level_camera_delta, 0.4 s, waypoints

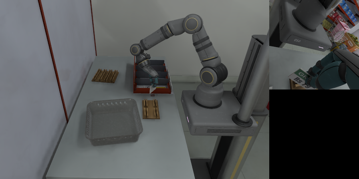R 109 625 984, 6 100 -3, 68 -7 -73, 0, tips 12 33 105, 20 42 106, 5 45 105. Base. Camera 731, 0 55 83, 100 0 0

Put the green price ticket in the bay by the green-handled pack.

R532495595502567498500t501508498i500499499m500498499 B500500500
